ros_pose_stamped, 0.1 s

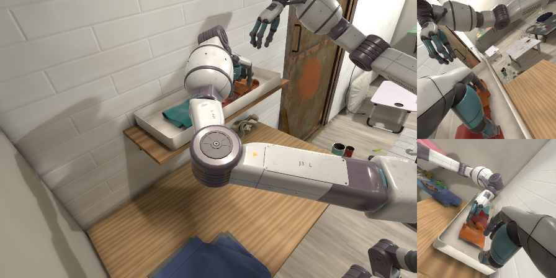R 861 -6 517, 10 22 -97, -13 97 20, 42, tips 21 27 153, 30 89 155, 5 90 155. L 762 205 406, 8 -2 -100, -19 98 -3, 63, tips 22 -1 153, 21 -115 155, 9 -54 93. Base. Camera 48 755 844, 70 -36 -61, -53 -84 -11
right_pose: {position: {x: 0.8613, y: -0.0059, z: 0.5167}, orientation: {x: -0.061, y: 0.991, z: 0.106, w: 0.055}}
right_gripper: {position: 0.0424}
right_thumb: {thumb_x: 0.0209, thumb_y: 0.0266, thumb_z: 0.1532}
right_index: {index_x: 0.0300, index_y: 0.0892, index_z: 0.1547}
right_middle: {middle_x: 0.0054, middle_y: 0.0896, middle_z: 0.1546}
left_pose: {position: {x: 0.7615, y: 0.2054, z: 0.4064}, orientation: {x: -0.098, y: 0.994, z: -0.012, w: 0.037}}
left_gripper: {position: 0.0632}
left_thumb: {thumb_x: 0.0215, thumb_y: -0.0012, thumb_z: 0.1535}
left_index: {index_x: 0.0215, index_y: -0.1155, index_z: 0.1547}
left_middle: {middle_x: 0.0086, middle_y: -0.0541, middle_z: 0.0929}
base: {forward: 0.0000, left: 0.0000, turn_left: 0.000}

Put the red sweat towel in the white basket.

right_pose: {position: {x: 0.8616, y: -0.0057, z: 0.5169}, orientation: {x: -0.061, y: 0.991, z: 0.106, w: 0.055}}
right_gripper: {position: 0.0425}
right_thumb: {thumb_x: 0.0211, thumb_y: 0.0270, thumb_z: 0.1531}
right_index: {index_x: 0.0300, index_y: 0.0888, index_z: 0.1547}
right_middle: {middle_x: 0.0054, middle_y: 0.0889, middle_z: 0.1546}
left_pose: {position: {x: 0.7610, y: 0.2068, z: 0.3994}, orientation: {x: -0.091, y: 0.995, z: -0.011, w: 0.035}}
left_gripper: {position: 0.0638}
left_thumb: {thumb_x: 0.0216, thumb_y: -0.0008, thumb_z: 0.1534}
left_middle: {middle_x: 0.0086, middle_y: -0.0545, middle_z: 0.0925}
base: {forward: -0.0001, left: 0.0000, turn_left: 0.000}
